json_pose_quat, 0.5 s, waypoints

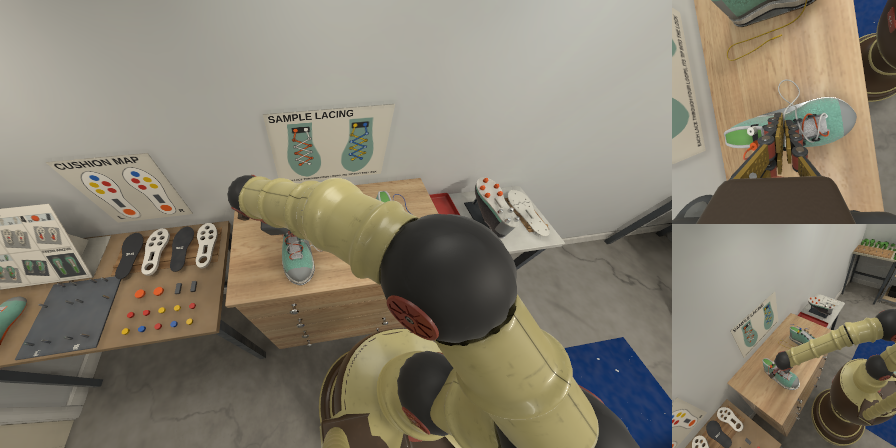R 488 242 1085, 27 -25 -93, -94 12 -30, 2. Camera 44 190 1731, 57 -10 -82, -16 -99 1
{"arm": {"position": [0.488, 0.242, 1.085], "rotation": [0.021, -0.636, 0.749, -0.186], "gripper": 0.002}}

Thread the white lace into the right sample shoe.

{"arm": {"position": [0.490, 0.253, 1.083], "rotation": [0.019, -0.638, 0.747, -0.186], "gripper": 0.000}}
